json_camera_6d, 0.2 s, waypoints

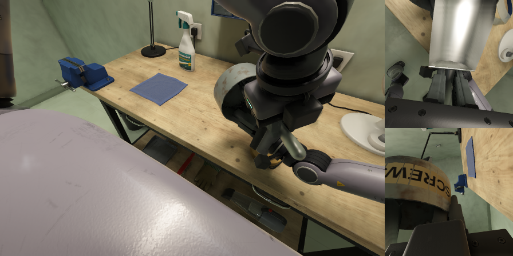R 130 -34 446, -65 -58 50, 1 65 76, 8. L 163 -3 287, 38 45 81, 90 -37 -22, 17. Camera 443, 0 -67 -74
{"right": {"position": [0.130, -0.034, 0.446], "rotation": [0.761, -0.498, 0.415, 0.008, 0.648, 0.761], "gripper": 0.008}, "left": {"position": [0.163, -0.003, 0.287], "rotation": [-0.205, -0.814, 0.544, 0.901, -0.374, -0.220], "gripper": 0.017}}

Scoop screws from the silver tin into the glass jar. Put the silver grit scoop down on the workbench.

{"right": {"position": [0.127, -0.039, 0.451], "rotation": [0.761, -0.491, 0.423, 0.017, 0.668, 0.744], "gripper": 0.000}, "left": {"position": [0.163, -0.003, 0.280], "rotation": [-0.196, -0.841, 0.504, 0.903, -0.355, -0.243], "gripper": 0.000}}
